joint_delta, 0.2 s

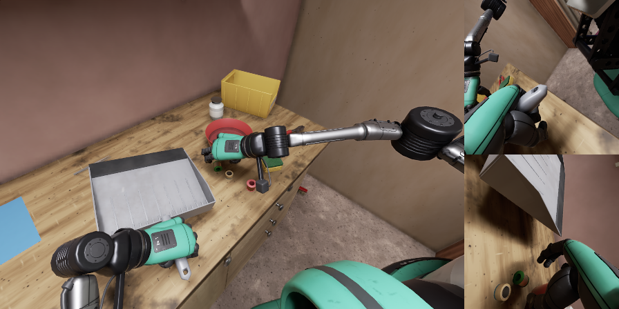R joints 98 0 -97 83 -132 46 -161, 523 228 74, 53 -2 -85, 24 96 13, 53, tips 15 13 125, 24 80 125, 6 81 125, -10 40 66, -21 39 60. L joints -35 45 57 128 108 -95 -74, 271 361 50, 16 -9 -98, -18 98 -12, 0, tips 13 -42 119, 20 -36 70, 6 -40 65, -9 -32 64, -18 -31 61. Torso joints 251. Camera 91 331 539, 68 -22 -70, -24 -97 6

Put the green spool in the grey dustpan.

R507500458496502442481501t500500500i500500500m500500500r500500499l500500500 L500497504504499501498500t501497499i500498497m499501498r499500500l503499496
